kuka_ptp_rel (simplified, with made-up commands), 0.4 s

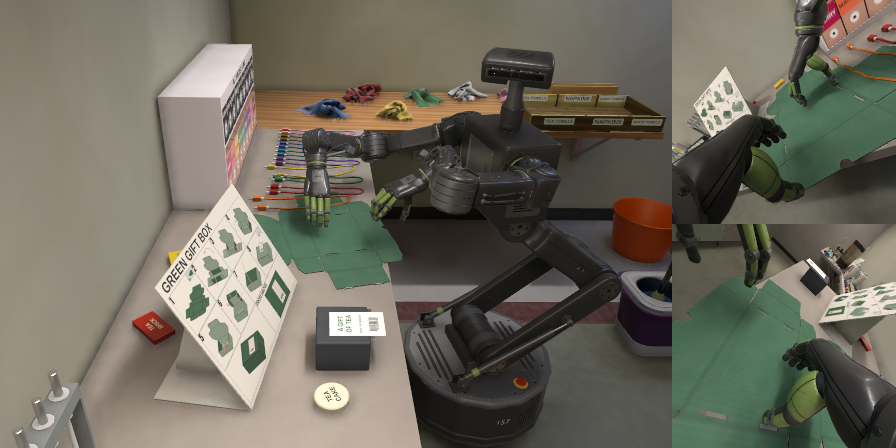R joints 72 19 -53 70 86 -84 -40, 555 -41 39, 0 0 -100, 10 99 -1, 80, tips 15 -1 124, 21 95 125, 4 93 125, -12 93 122, -28 95 107. L joints 103 27 -96 141 51 -105 113, 384 66 78, 26 3 -97, -96 -5 -26, 74, tips 15 -3 124, 21 -91 125, 4 -92 125, -12 -92 122, -28 -94 107. Torso joints 240. Base. Camera 802 1371 804, -17 -86 -49, -98 19 2

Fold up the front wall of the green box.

R: PTP_REL {A1 -0.11, A2 0.06, A3 0.00, A4 0.09, A5 0.00, A6 0.06, A7 -0.01}
R: GRIP(74.2)
R: SET_thumb({thumb_x 0.0, thumb_y -0.7, thumb_z 0.0})
R: SET_index({index_x 0.0, index_y 0.1, index_z -0.1})
R: SET_middle({middle_x 0.0, middle_y -0.1, middle_z 0.0})
L: PTP_REL {A1 0.18, A2 -0.25, A3 -0.12, A4 -0.19, A5 0.15, A6 0.10, A7 0.13}
L: GRIP(58.4)
L: SET_thumb({thumb_x 0.1, thumb_y -14.7, thumb_z -0.1})
L: SET_index({index_x -0.1, index_y 6.8, index_z 0.6})
L: SET_middle({middle_x 0.1, middle_y 3.3, middle_z 0.0})
L: SET_ring({ring_x 0.0, ring_y 3.7, ring_z -0.1})
L: SET_little({little_x 0.2, little_y 1.3, little_z 0.0})
